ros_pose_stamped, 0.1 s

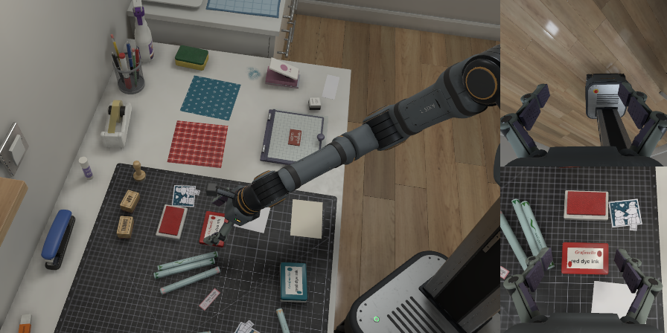R 550 -474 52, 41 -40 -82, -70 -71 -1, 98. L 532 216 38, 0 0 -100, 0 -100 0, 106. Camera 871 55 1192, -36 -44 -82, -81 59 4
right_pose: {position: {x: 0.5499, y: -0.4741, z: 0.0522}, orientation: {x: 0.882, y: -0.364, z: 0.277, w: 0.111}}
right_gripper: {position: 0.0984}
left_pose: {position: {x: 0.5317, y: 0.2162, z: 0.0384}, orientation: {x: -1.000, y: 0.000, z: 0.001, w: 0.001}}
left_gripper: {position: 0.1060}

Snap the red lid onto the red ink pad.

right_pose: {position: {x: 0.5487, y: -0.4767, z: 0.0321}, orientation: {x: 0.881, y: -0.365, z: 0.279, w: 0.113}}
left_pose: {position: {x: 0.5319, y: 0.2164, z: 0.0383}, orientation: {x: -1.000, y: 0.000, z: 0.001, w: 0.001}}
